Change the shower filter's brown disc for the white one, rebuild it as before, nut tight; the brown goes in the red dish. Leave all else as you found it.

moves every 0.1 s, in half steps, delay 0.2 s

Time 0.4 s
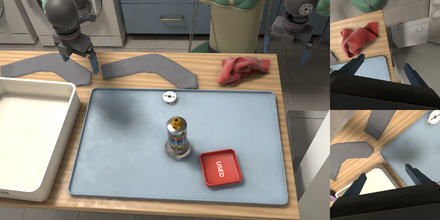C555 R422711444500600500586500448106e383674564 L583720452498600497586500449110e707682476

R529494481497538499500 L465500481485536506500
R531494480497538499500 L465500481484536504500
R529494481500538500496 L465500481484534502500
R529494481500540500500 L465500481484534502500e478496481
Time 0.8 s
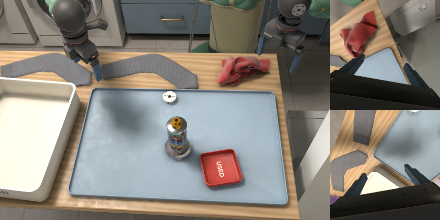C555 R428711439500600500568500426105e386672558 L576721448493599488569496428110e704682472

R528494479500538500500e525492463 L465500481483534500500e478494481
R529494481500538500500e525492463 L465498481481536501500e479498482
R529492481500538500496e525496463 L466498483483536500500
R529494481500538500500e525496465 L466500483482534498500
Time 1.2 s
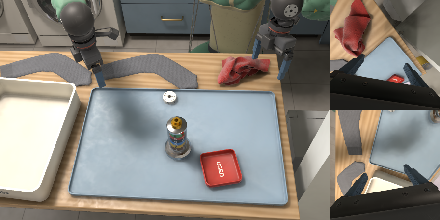C555 R435710434500600500543500410101e390670553 L568721442488597478548486413110e700681469

R528494479498538501500e527498462 L465500481480532497500
R528494479498538501500e527502462 L465500481480532497500
R528494479499538498496e527502462 L465498481480534497500
R529494481499536498500e527498464 L468498482481532494500
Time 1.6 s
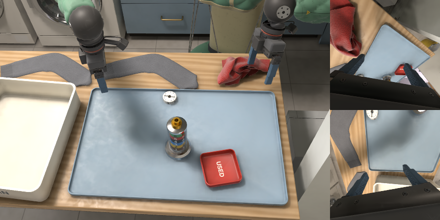C555 R441709428500600500515500401097e394668547 L561722438482593468524473407110e696681466

R529494481500536500500 L465498481479532495500
R529494481500538500500 L465498481479532495500
R529494481500538500496 L465498481478532493500
R529494481498536501500 L468498482478530491500
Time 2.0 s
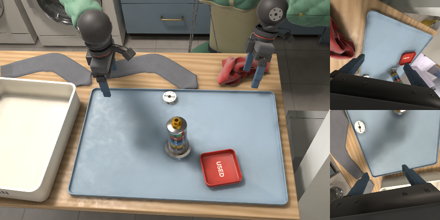C555 R448709423500600500486500401093e399666541 L553723433477589460499459409110e692681463

R528494479498538501500 L466498483478530491500
R527494479500538500500 L466498483478528491500
R529494481500538500496 L465500481477528489500e474496482
R529494481500538500500 L467500480477528489500
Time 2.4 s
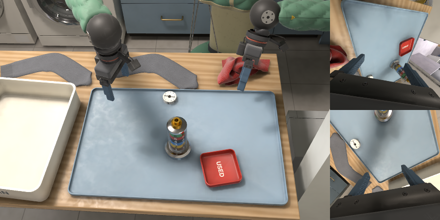C555 R454708418500600500458500409089e404665536 L546723428472583452476445420110e688681460

R529494481500538500500 L466496483474528488500
R529494481500538500500 L466496483474528488500
R529494481498538501496 L466498483476528488500
R529494481498536501500 L466498483475526486500
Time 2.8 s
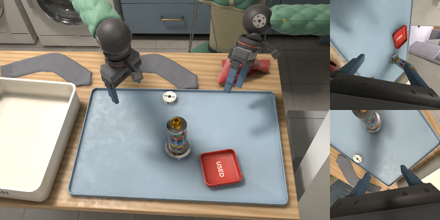C555 R461708413500600501434500425085e410663530 L539723424468576444455435438110e683680457

R528492479500536500500 L466498483474524486500
R528492479499538498500 L466498483474524486500
R529494481498538501496 L466498483475524484500
R527494481498538501500e541496468 L466498483475524484500e468494482
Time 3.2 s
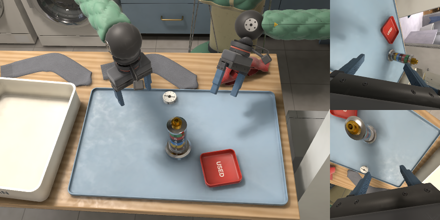C555 R467707408500600501415500447081e416662525 L532724419464569437438432462110e678680454

R529494481500538500500 L468496482473522484500e471496485
R529494481500538500500 L468496482473522484500e469494486
R529494481500536500497 L468498482472520483500e467496485
R527494481500536500500 L466498483472520483500
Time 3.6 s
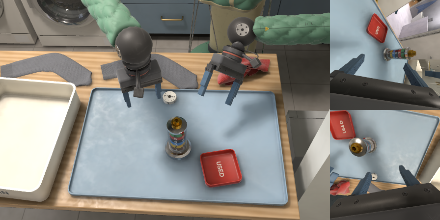C555 R474706403500600500403500474077e422659520 L524724414460560431425435487110e672678451

R529494481498538501500 L464496484472520483500
R528494479498540501500 L466496483471518481500
R529494481500538500496 L467496485471516481500
R529494481499538498500 L467498485471516481500
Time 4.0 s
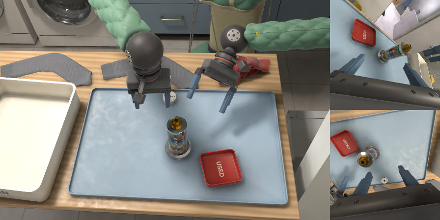C555 R480706398500600500400500502074e429658516 L517724410457551426416446512110e666676449

R529494481498538501500 L468498482471516481500
R527492481498536501500 L468498482471516479500
R529492481500536500496 L467496485471514479500e456490486
R527494481500536500500 L467496485471512479500
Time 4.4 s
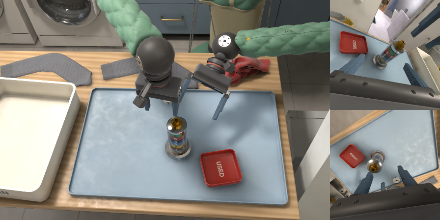C555 R487705393500600500405500531070e437657511 L510725405454541421412465532110e659675446

R526496484500532500500 L467496485469512480500
R515496490500522500500 L470498483471512479500
L471496485474510482500
R499496503497502499500 L480496492482506487500
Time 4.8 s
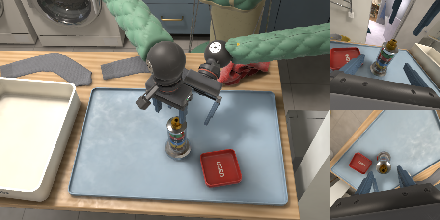C555 R493704388500600501416500554066e445657507 L503725401452531418412488546110e651672444

L489496500492502495500
R500496504500500500500
hold
hold
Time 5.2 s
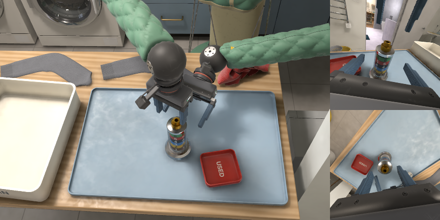C555 R493704388500600500417500556066e445657507 L499725399451526417414500550110e646671443

hold
hold
R496494506 L498494505
hold
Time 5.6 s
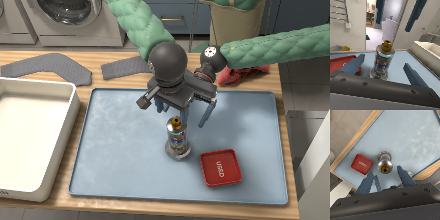C555 R493704388500600500417500556066e446657507 L499725399451526417414500550110e646671443

L500494504
hold
hold
R503508509500512500497 L496516489
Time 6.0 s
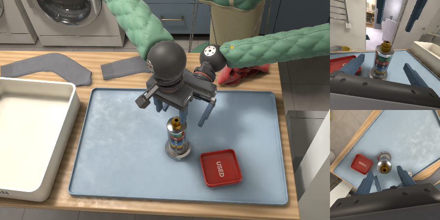C555 R493704388500600500417500556066e445656507 L499724400451526417414500550110e646671443

R509520514500522500492 L491532476500500500488
R511530511500528500500 L481536460e468524488
R511532511500532500495 L473528450500500500478
R509534512500534500500 L472516455
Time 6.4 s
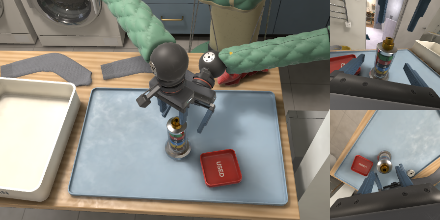C555 R494707390500600500424500565058e444657507 L498729395451526417414500550106e645673442

R505534509498534501497 L478504463
R502530506500530500500 L489496483
R500524504500524500500
R499514503499514498500 L499496503
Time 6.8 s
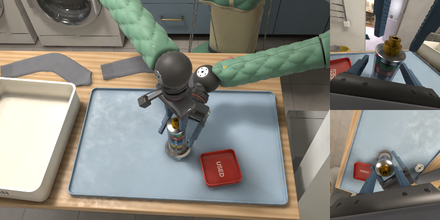C555 R496716391499600500442500582050e443659507 L493733386451526417414500550088e639675440

R499502503
hold
hold
hold
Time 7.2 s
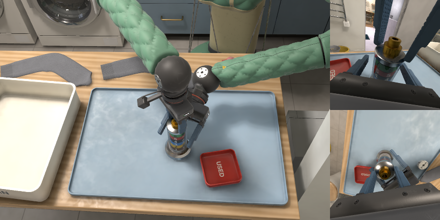C555 R496719391500600500450500586050e442661507 L493733385451526417414500550088e639675440

hold
hold
R501496504
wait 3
R499496503500500500460 L499496503499500498460
R499496503500500500460 L499496503499500498460
R499498503500500500460 L499496503500500500460
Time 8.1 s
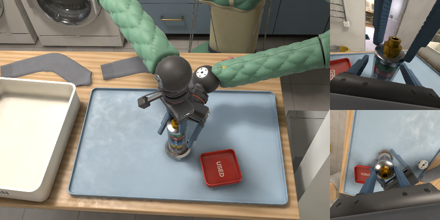C555 R496719391500600500449500586050e442661507 L493733385451526417414500550088e639675440

R500498504500500500467 L501496502500500500460
L501496502500500500460
L501496502500500500490
R499498503498476501500 L501498502500500500490
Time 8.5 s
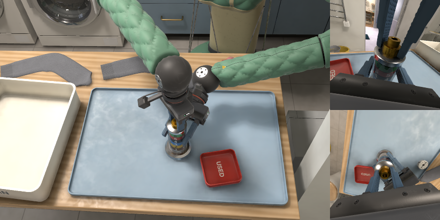C555 R496719391500600500449500586030e442661507 L493733386451526417414500550057e638675440

R499498503498434501500 L501500502500500500490
R499498503500402500500 L501502502
R499498503500394500500e512526487
R499498503500392500500
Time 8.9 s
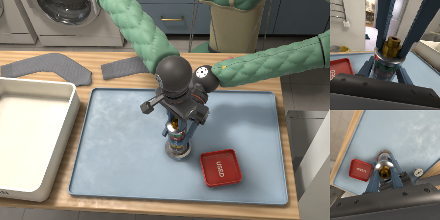C555 R496719391500600500424500565030e442662507 L493733386451526417414500550057e638675440

R499498503500390500500
R499498503500394500500
R499498503500392500500
R499498503500392500500
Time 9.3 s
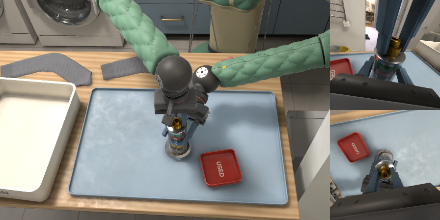C555 R496719391500600500401500489030e442665506 L493733386451526417414500550057e638675440

R501498504500392500500
R501498504499392498500
R501498504499392498500
R501498504500394500500e515518488
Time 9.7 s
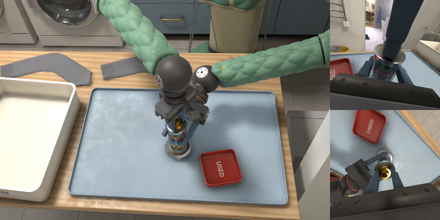C555 R496718391499600500440500420030e441668506 L493733386451526417414500550057e638675440

R501498504500394500500
R501498504500392500500
R501500504499392498500
R501500504499392498500
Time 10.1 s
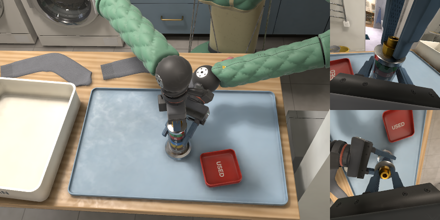C555 R496718391499600500517500401030e441670505 L493733386451526417414500550057e639675440

R502500506500390500500
R502500506500392500500
R500500506502394499500 L501504502500500500500
R500500504502390499500
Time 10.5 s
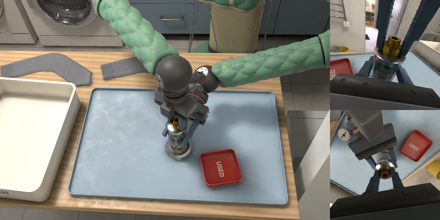C555 R496718391499600499583500444030e440672505 L493733386451526417414500550057e639675440

R500500506502390499500
R500500506500418500500
R500500506500458500500
hold
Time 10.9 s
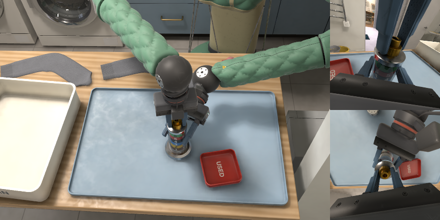C555 R496718391500600499598500520030e440674505 L493733386451526417414500550057e638675440

hold
R500500504502502499516
hold
hold
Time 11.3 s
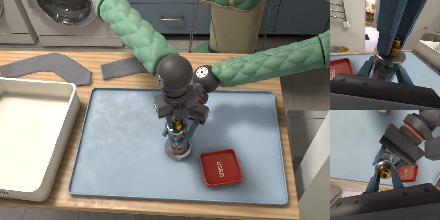C555 R496718391500600499595500530030e440675505 L493733386451526417414500550057e638675440

hold
R500498504500508500500
R499496503500546500500
R499496503500588500500e516500492
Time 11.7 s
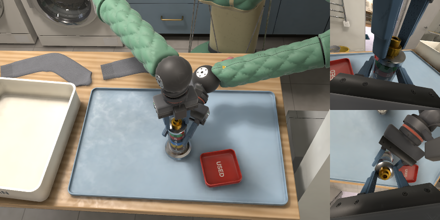C555 R496719391500600500596500529046e440675505 L493733386451526417414500551057e638675440

R500496504500608500500
R500496504500610500500
R499496503500612500500
R499496503500610500500
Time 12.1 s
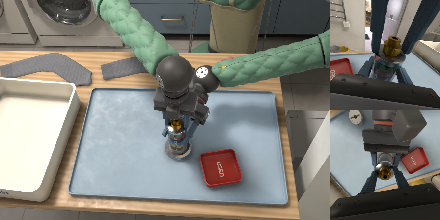C555 R496719391500600500594500466046e440673505 L493733386451526417414500550057e638675440

R499496503498608501500
R499496503498610501500e516494492
R499498503499612498500
R499498503499610498500
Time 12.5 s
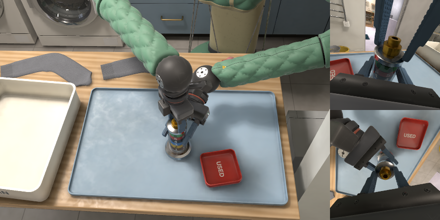C555 R496719391499600500537500407046e440672505 L493733386451526417414500550057e638675440

R499498503500610500500
R499496503500610500500
R501496504500610500500
R500496504500610500500
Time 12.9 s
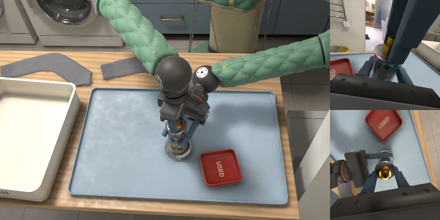C555 R496719391500600500456500410046e441669506 L493733386451526417414500550057e638675440

R499496503500610500500
R499498503500610500500
R499498503500610500500e520494490
R499496503500610500500
